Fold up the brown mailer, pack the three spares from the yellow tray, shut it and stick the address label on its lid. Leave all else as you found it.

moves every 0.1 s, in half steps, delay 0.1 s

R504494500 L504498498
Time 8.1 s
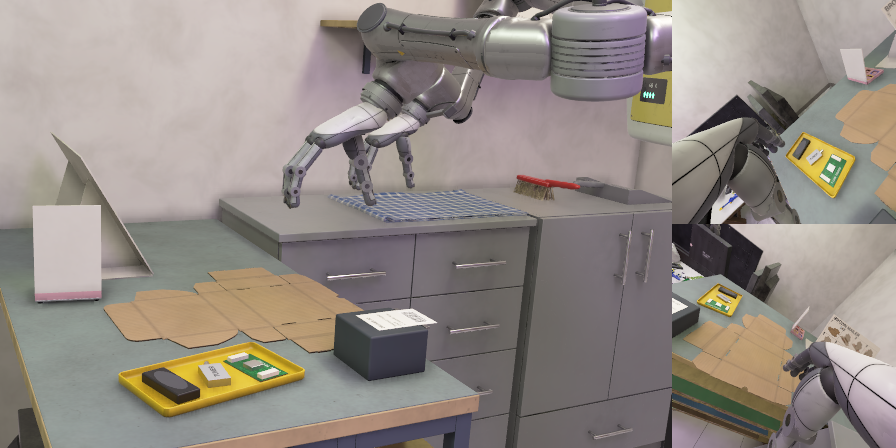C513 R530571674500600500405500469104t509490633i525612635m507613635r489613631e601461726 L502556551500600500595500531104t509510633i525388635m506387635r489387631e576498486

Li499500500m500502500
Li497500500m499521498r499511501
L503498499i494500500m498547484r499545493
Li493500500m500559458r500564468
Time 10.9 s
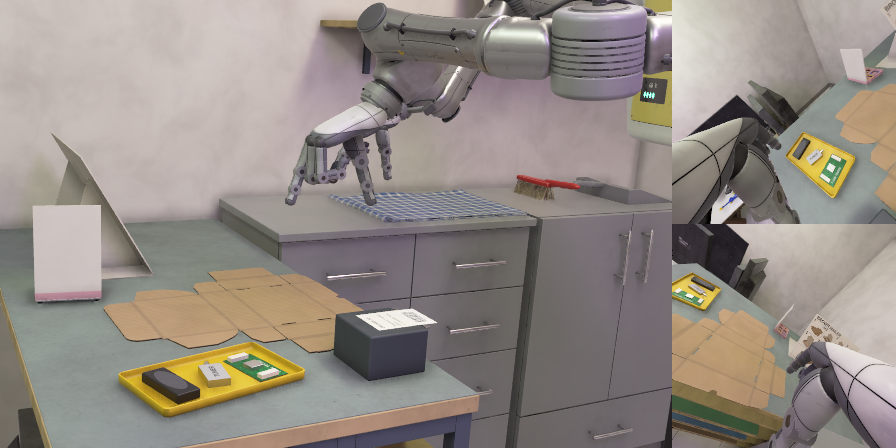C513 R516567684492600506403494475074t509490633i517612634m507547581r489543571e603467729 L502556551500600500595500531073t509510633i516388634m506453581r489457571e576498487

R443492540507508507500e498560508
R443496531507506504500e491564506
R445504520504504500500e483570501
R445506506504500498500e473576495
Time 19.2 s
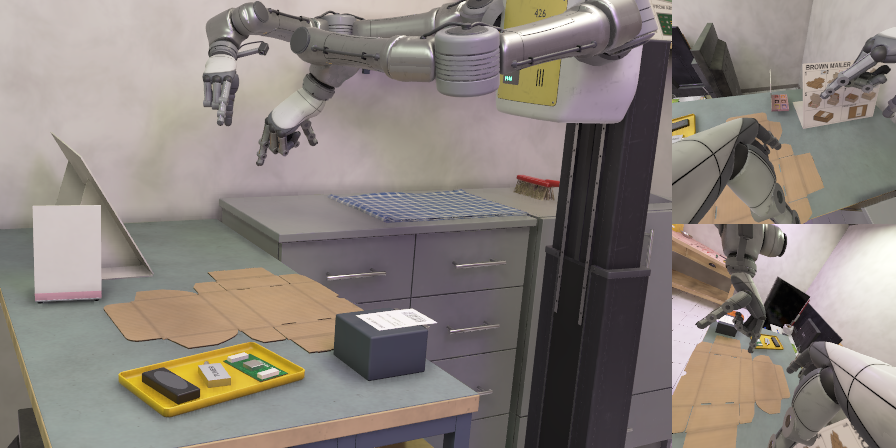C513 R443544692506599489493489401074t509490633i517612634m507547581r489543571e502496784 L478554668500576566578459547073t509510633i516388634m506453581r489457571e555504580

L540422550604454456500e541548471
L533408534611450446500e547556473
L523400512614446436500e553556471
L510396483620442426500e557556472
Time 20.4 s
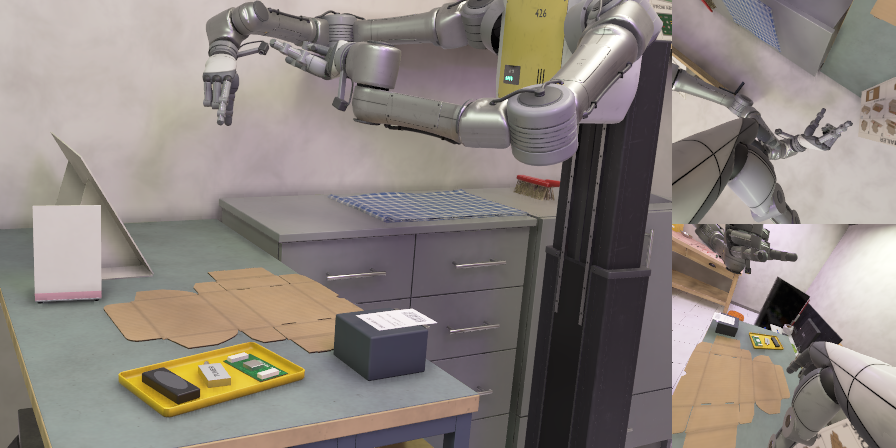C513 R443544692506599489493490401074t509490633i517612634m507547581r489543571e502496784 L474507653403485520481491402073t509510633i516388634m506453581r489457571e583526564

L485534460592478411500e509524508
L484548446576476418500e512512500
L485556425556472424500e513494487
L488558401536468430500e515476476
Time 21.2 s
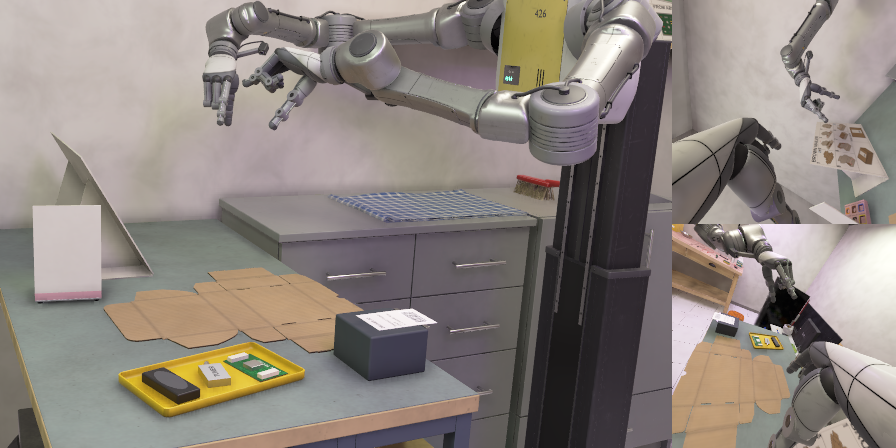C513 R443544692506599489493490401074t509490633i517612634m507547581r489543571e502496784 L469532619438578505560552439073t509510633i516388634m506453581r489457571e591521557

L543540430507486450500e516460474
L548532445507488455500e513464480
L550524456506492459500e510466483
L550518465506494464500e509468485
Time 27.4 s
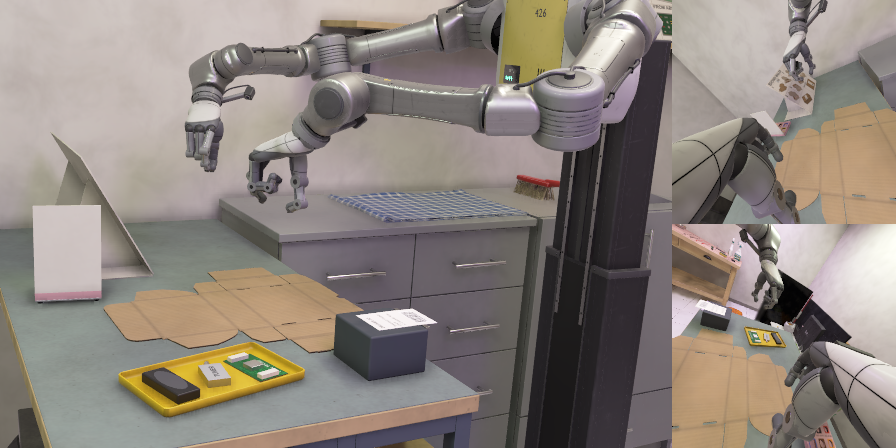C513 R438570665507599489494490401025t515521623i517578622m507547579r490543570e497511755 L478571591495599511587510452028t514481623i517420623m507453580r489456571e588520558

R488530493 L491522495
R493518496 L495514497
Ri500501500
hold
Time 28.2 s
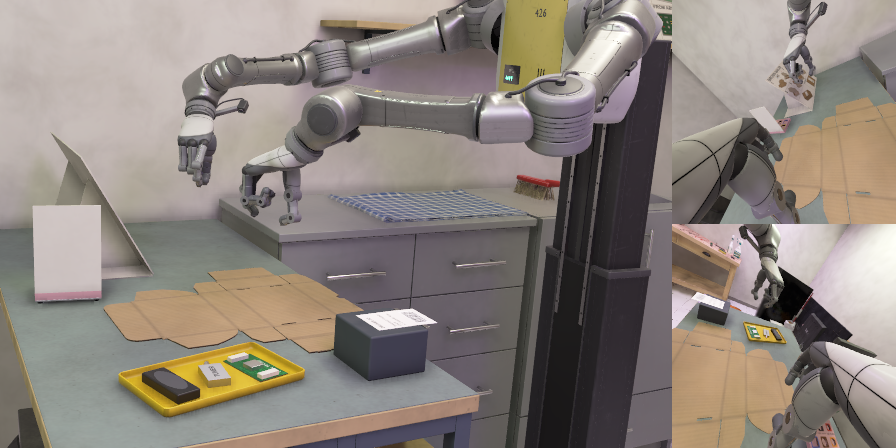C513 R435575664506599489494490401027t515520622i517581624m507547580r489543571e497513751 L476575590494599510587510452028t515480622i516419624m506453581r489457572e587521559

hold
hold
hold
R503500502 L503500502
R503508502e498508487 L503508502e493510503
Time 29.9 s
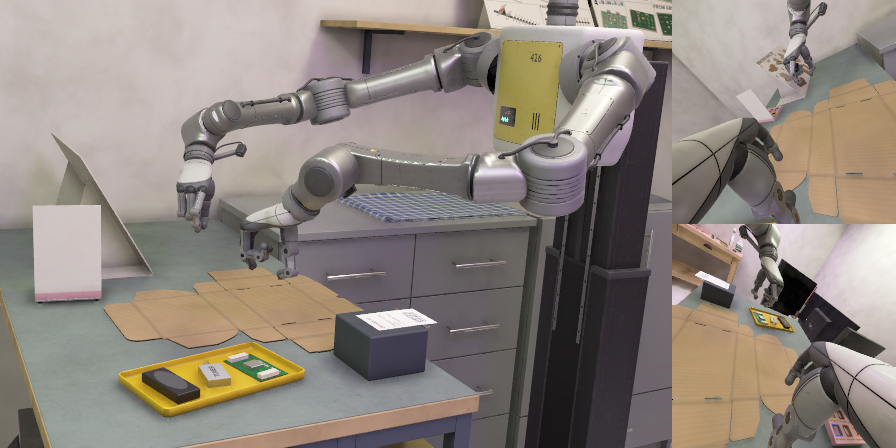C513 R435600664506599489493490401027t515520622i517581624m507547580r489543571e497535750 L476600591494599510587510452028t515480622i516419624m506453581r489457572e587544559

R503538502e500542488 L502538501e492544505
R504536500e500542488 L503536502e493542503
R503538502e498544487 L503540502e493544503
R503544502e499548486 L502544501e492546505
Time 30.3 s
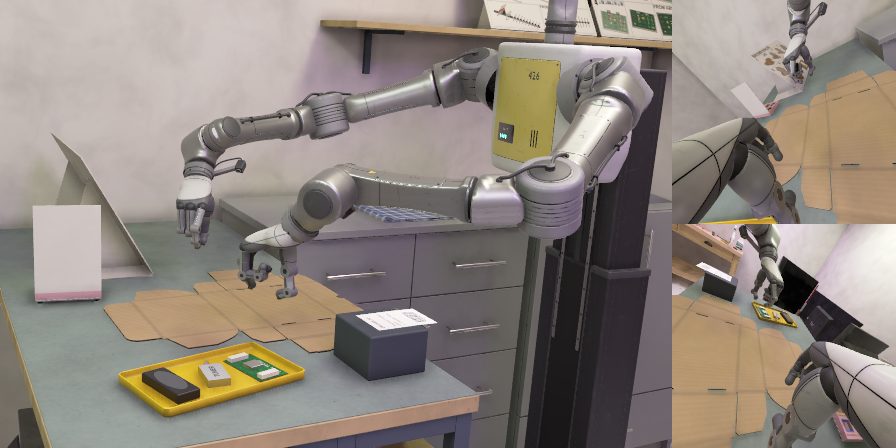C513 R435610664506599489494490401027t515520622i517581624m507547580r489543571e497546750 L476610590494599510587510452028t515480622i516419624m506453581r489457572e587555559

R502542501e499546486 L502542501e492546505
R503542499e499544486 L502542501e494546506
R503538502e500542488 L502540501e495544504
R503530502e498538492 L503532502e493538503
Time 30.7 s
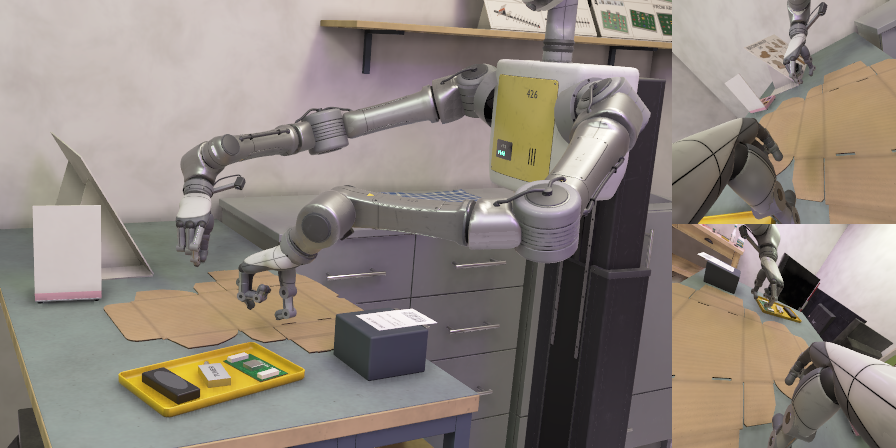C513 R435618664506599489493490401027t515520622i517581624m507547580r489543571e497553750 L476618590494599510587510452028t515480622i516419624m506453581r489457572e587562559

R503518502e498528492 L503518502e495528501
Re497516489
R503500502
hold
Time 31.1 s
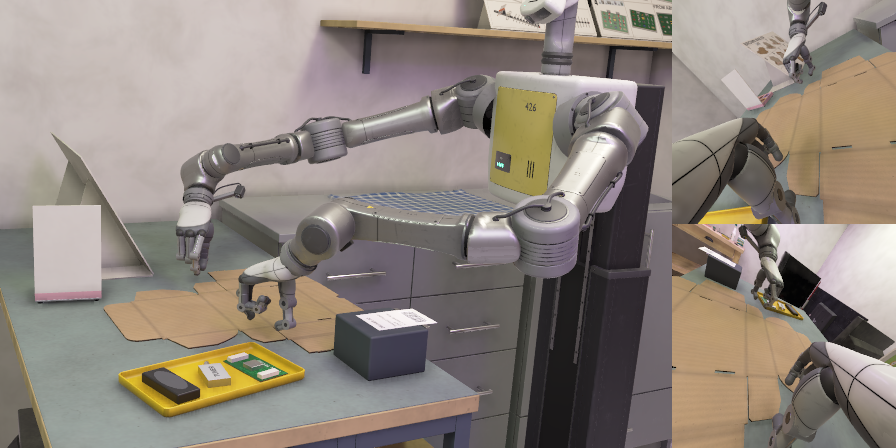C513 R435622664506599489493490401027t515520622i517581624m507547580r489543571e497559751 L476622591494599510587510452028t515480622i516419624m506453581r489457572e587568559

hold
hold
R504516498 L500520500502500501500
R504534498502498501500 L501536498
R504538498 L503540499
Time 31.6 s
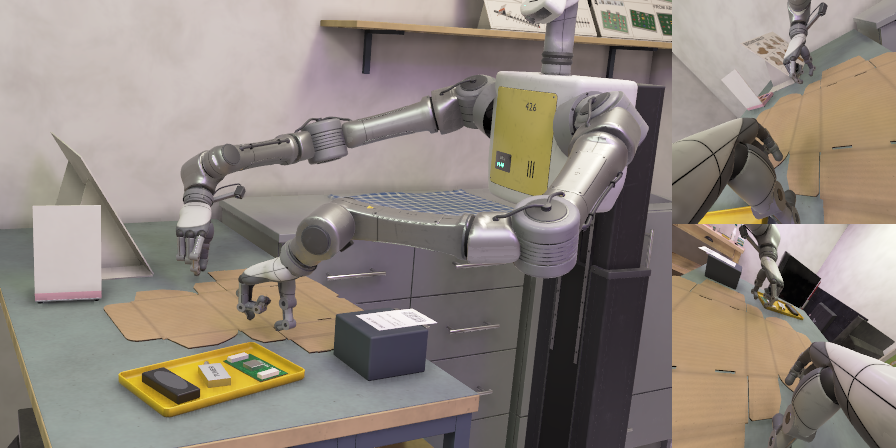C513 R435624664506599489494490401027t515520622i517581624m507547580r489543571e497561749 L476624590494599511587511452028t515480622i516419624m506453581r489457572e587570560

R503528499 L502530501
R503514502 L502516501
hold
Lt500500501
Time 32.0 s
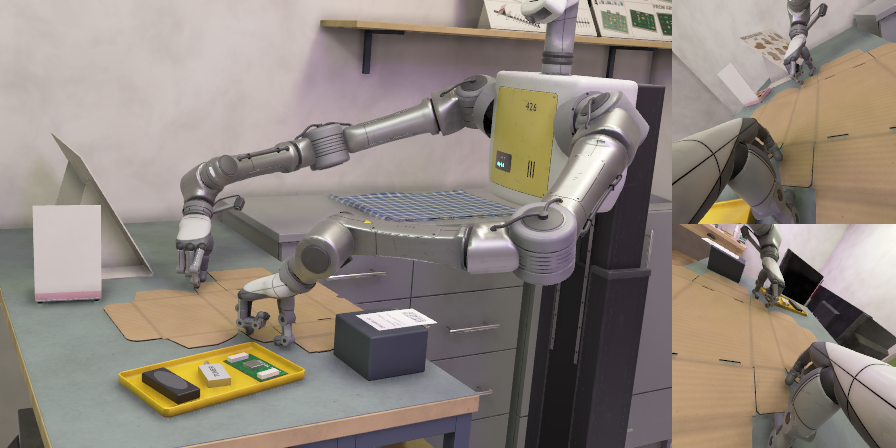C513 R435629664506599490494490401027t515521622i517581624m507547580r489543571e498563747 L476629590494599511587511452027t515480621i516419624m506453581r489457572e586571561

hold
Rt500498501 Lt500500502
hold
R504504498 L500506504
R508504491 L495506511
R513504482 L492506521t500500502
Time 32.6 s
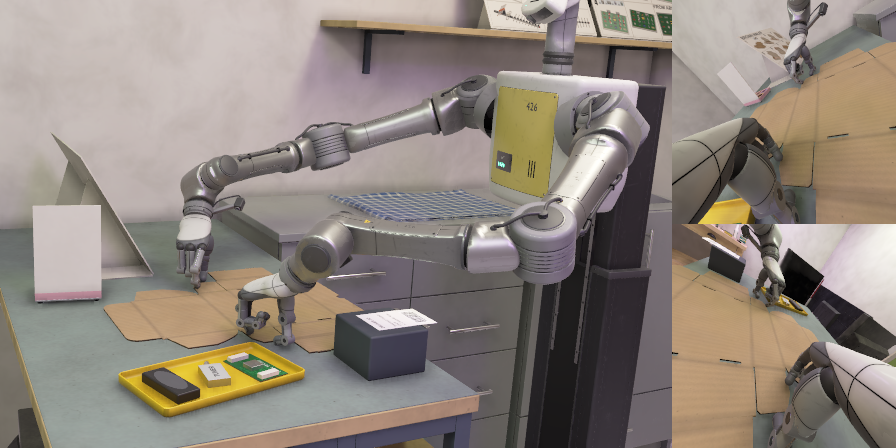C513 R435629663506599490494491401028t515520622i517581624m507547580r489543571e498563747 L475629590494599511587510452028t515480622i516419624m506453581r489457572e586571561

R513504482 L491506523
R510504487 L494508517
R509504494t500503501 L498508511t500496502
R508502495t501505501 L501506510t501494501
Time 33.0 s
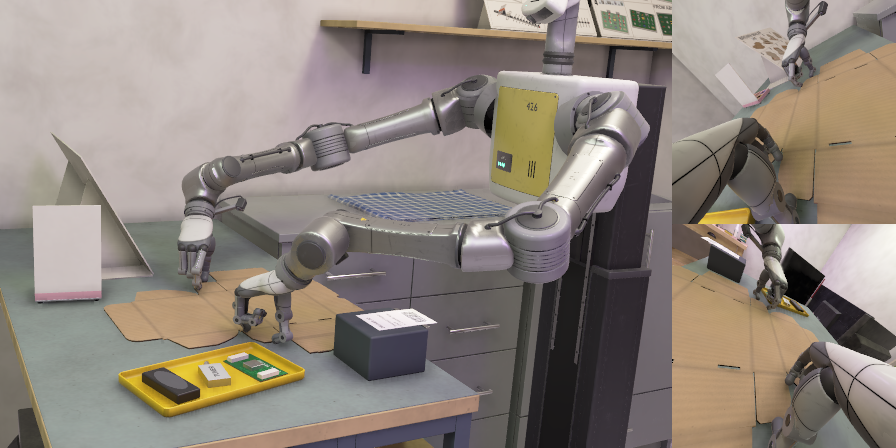C513 R437629661505599491495491401032t514516622i517581624m507547580r489543571e498563746 L474628593494599510587510451032t514484622i516419624m506453581r489457572e584571562

R508494495t501506501 L502496508t501492501
R508482495t501507501 L502486508
R509472494t501508500 L500474512t501491500
R511462490t502510499e495482501 L498464515t502489499
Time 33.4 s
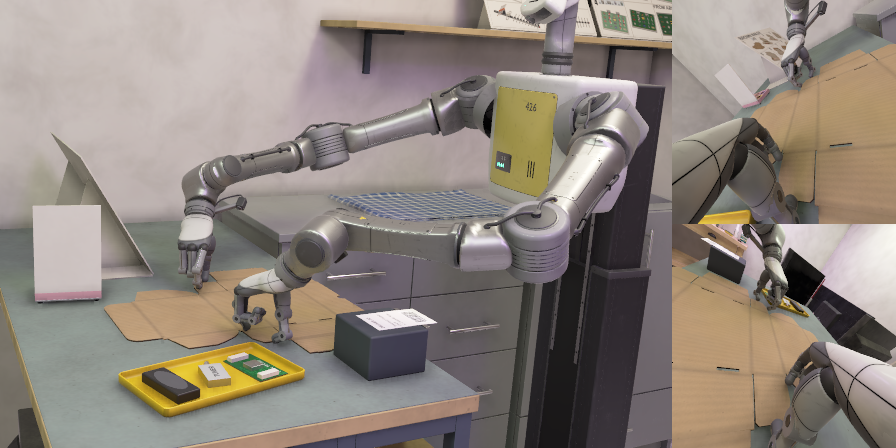C513 R437628661506599491495491401033t514515624i517581624m507547580r489543571e498562747 L474627593495599511587510451032t514485624i516419624m506453581r489457572e584571562

R515458483t502511499e495480497 L494460522t502488498
R517460475t502513498e496484491 L489460529t502487497
R522466469497500498500t503514498e497490486 L485464536503500502500t503485497
R525472464493500496500t503516497e498496485 L482470541507500504500t503484496
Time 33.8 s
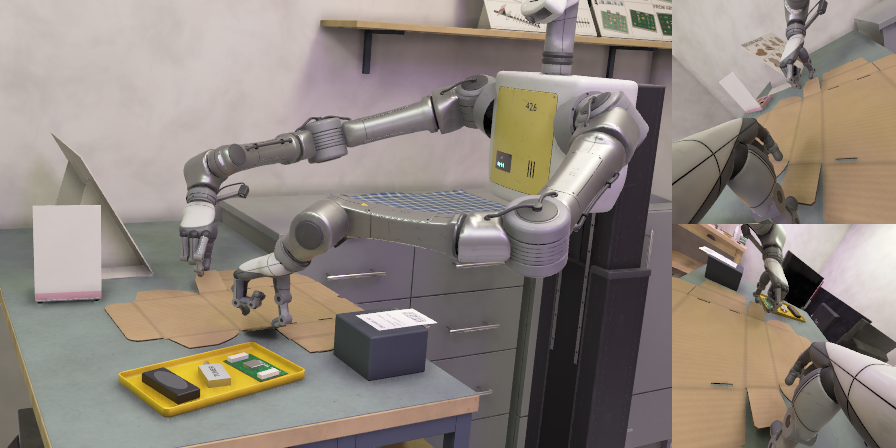C513 R438620659505599491495491401035t513513624i517581624m507547580r489543571e496558749 L473620595494599510587510451034t513487624i516419624m506453581r489457572e583568561

R527482460487498494500t503518497e502508482 L480480544512502507500t503482497
R529492457482496491500t503519497e505518480 L479492546515504509500t503481497
R527506456478494489500t503517499 L477504545519506511500t503484499
R522514457478494489500 L475512541519504511500t501492501
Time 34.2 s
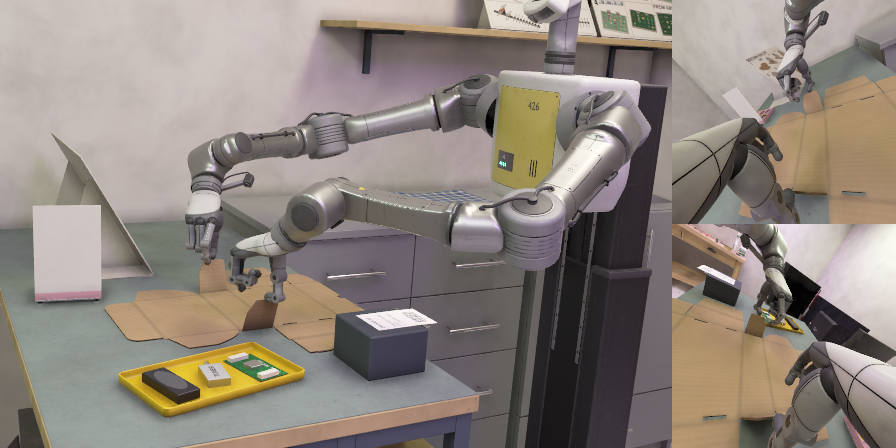C513 R443612652508598485496485401023t516524619i517581624m507547580r489543571e496557747 L470612603491598516585516450022t516475619i516419624m506453581r489457572e580567563

R520514460480496490500t500500503 L477514538519504511500t500500503
R525508464479496492500t499495502 L483508539518506513500t499504503
R528508470481494493500t499493502 L490510536517506515500t499506502
R527516475481494493500t499492501 L491514534516504512500t499507502
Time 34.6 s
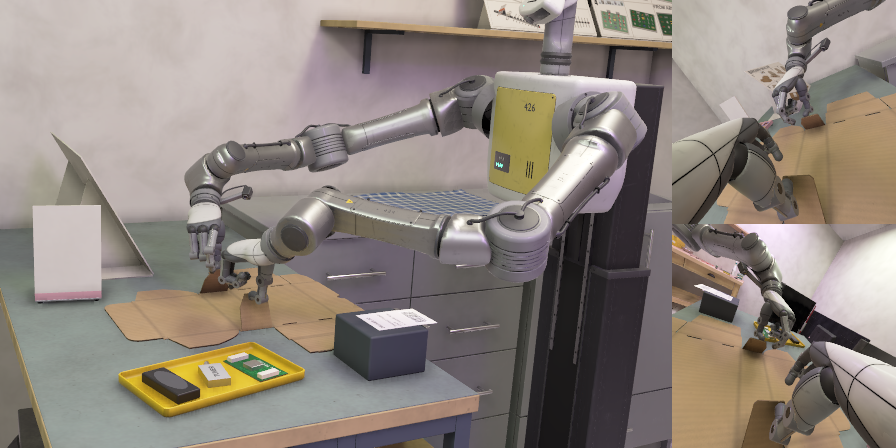C513 R446615643516595472499471404017t517531621i517581624m507547580r489543571e498563743 L464616611485594529582529450016t517469621i516419624m506453581r489457572e578573567

R519522476484496495500t499492501 L491522527513502510500t499507501
R512524484489498495500t499493501 L492522521511502509500t499507501
R508516491492498498500 L495516511t499506500
R505504499t499496500 L501504505502502501500t499505500
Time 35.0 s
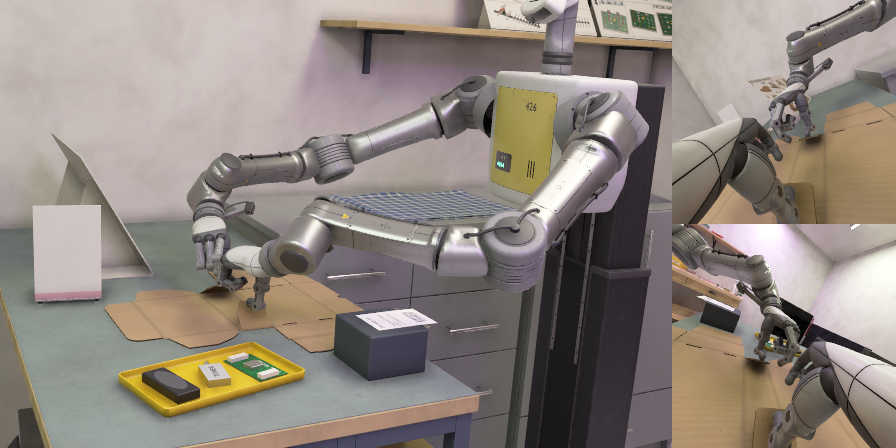C513 R450619637521590462500461408026t515522622i517581624m507547580r489543571e501569738 L461619617478590539578540451024t515477622i516419624m506453581r489457572e578579572

R499478509508502502500 L506478494493498496500
R493454519517506506500 L512456484486496489500t500503500e493454473
R491444537522506511500e477448542 L527446472480494487500t500501500
R494448552522502514500t500501500 L541448467478498486500
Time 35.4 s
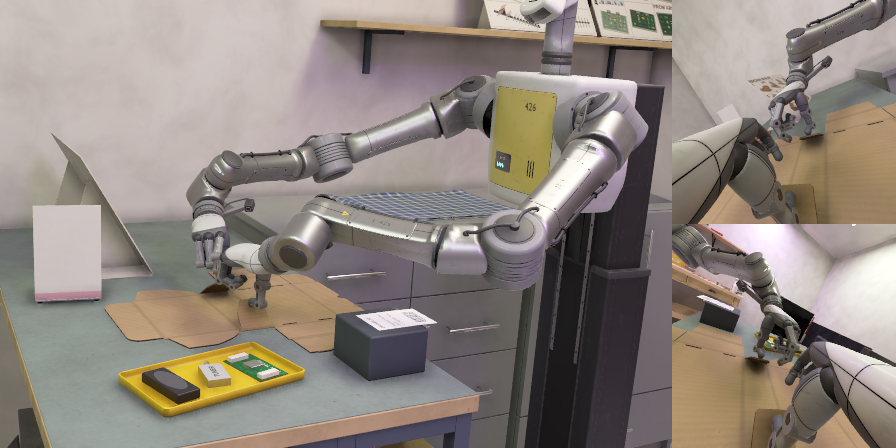C513 R450616639519592466500465406030t514518622i517581624m507547580r489543571e499566740 L462616616481592535579536450029t514481622i516419624m506453581r489457572e577575570

R503462565515488514500t500502500 L558462467481512493500t500498500
R514478572507474511500 L568478473486526501500
R530496577506474509500 L579496485490528501500
R545506577505480508500 L588508498491522499500
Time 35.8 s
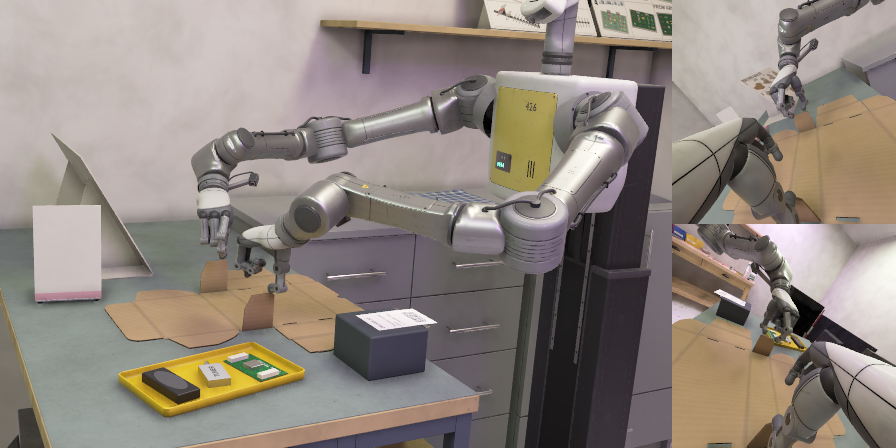C513 R450609652512597477509476403028t515519622i517581624m507547580r489543571e497559752 L473609608487596523577525441028t515481622i516419624m506453581r489457572e583567560

R561514577506484506500e514504577 L597516510490514496500
R571520576507488504500e519502580 L602520520492510498500
R575524574507492504500e524502580 L602522525493510496500
R573526573507492504500e526500577 L601526527493508496500
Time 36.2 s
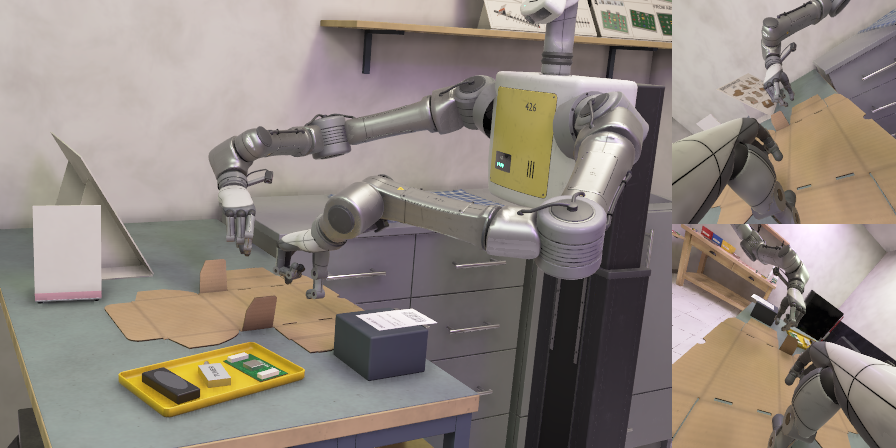C513 R460611667508598483522481404028t515520622i517581624m507547580r489543571e500559770 L492612609489598517570520431028t515480622i516419624m506453581r489457572e597567553

R572530570506492501500 L598530524493508496500
R568532565506492501500 L590534525494508494500
R558544554506494501500 L576544521496506495500
R545552542504496500500 L560552518497504498500
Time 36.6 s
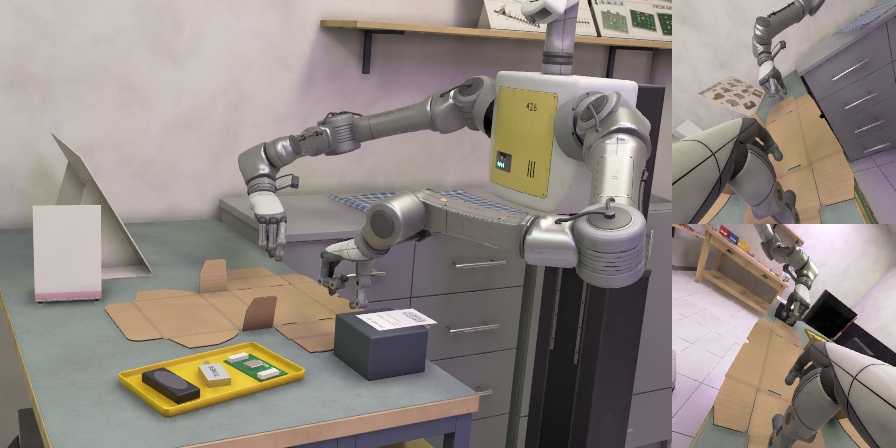C513 R476618683506599488527487405028t515520622i517581624m507547580r489543571e508559788 L514619614493599512566514426028t515480622i516419624m506453581r489457572e612569549

R526538523 L534536509
R510514506500498500500 L513514506
R502500501
hold
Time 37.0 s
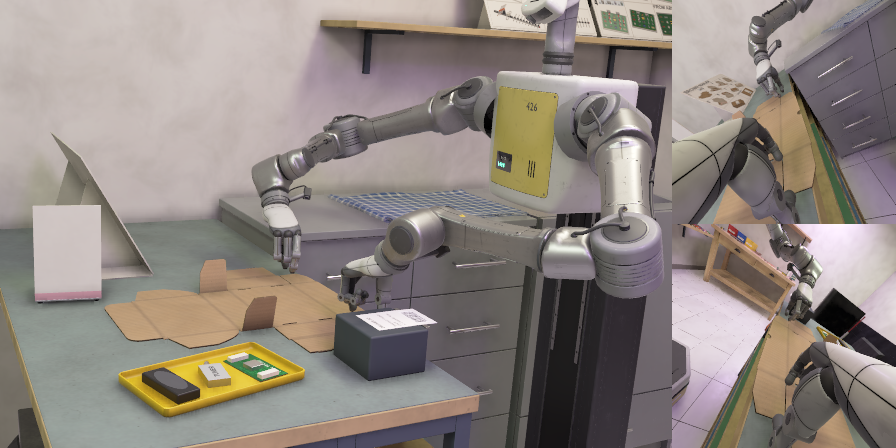C513 R481625687506599489529488405028t515520622i517581624m507547580r489543571e510561791 L520625616493599511565513425028t515480622i516419624m506453581r489457572e616572549

R502500501 L503500499
R503514502 L503514499498502499500
R504528500 L502528501
R508522491 L495522511
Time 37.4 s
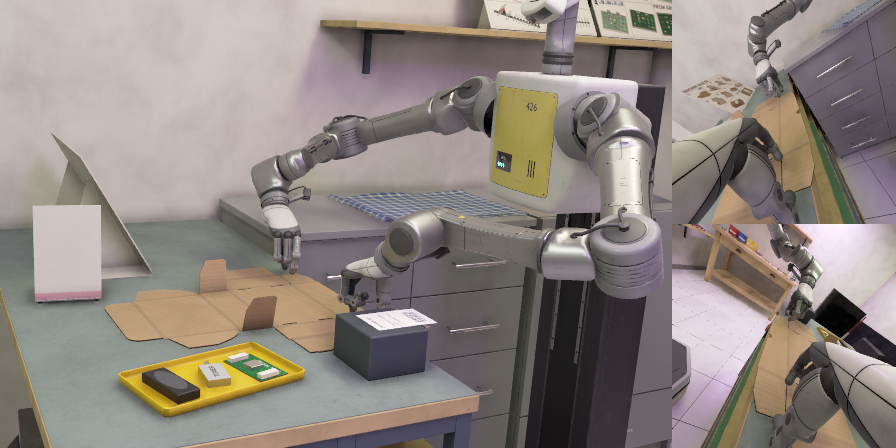C513 R481626688506599489529488405028t515520622i517581624m507547580r489543571e510562791 L520626616494599511565512425028t515480622i516419624m506453581r489457572e615572550

R511506481 L493508519
R513502482 L493504519
R509504489t500502501 L494504513t500497501
R506502494t501504501 L498504508t501495501
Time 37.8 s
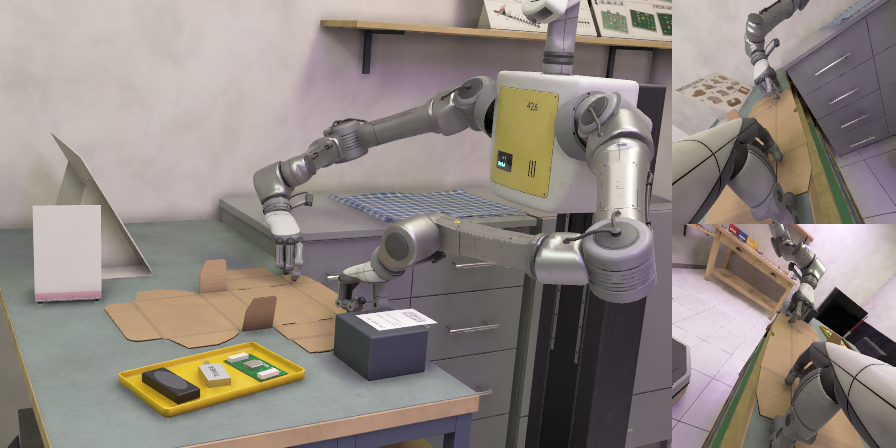C513 R482628685505599490529489405031t514517622i517581624m507547580r489543571e510564789 L519628618495599510565511424032t514484622i516419624m506453581r489457572e613574552

R505500496 L499502506t501493501
R505492496t501507501 L500492504t501491501
R505482496498502499500 L500482504t501490501
R506470494t502509500 L498472508t502489500
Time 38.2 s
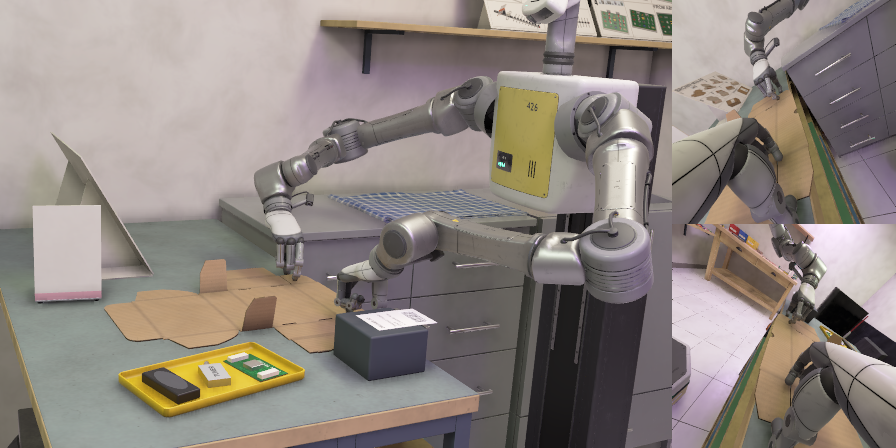C513 R483628685505599490529489405032t514516623i517581624m507547580r489543571e510563789 L519628619495599510565511424033t514485623i516419624m506453581r489457572e612574551

R508464491t502510499 L497464512t502489499
R512462484t502511498 L496462518t502488498
R516462477t502512497e487484487 L492462525t502486497
R519464469497502498500t503514497 L485464533504498500500
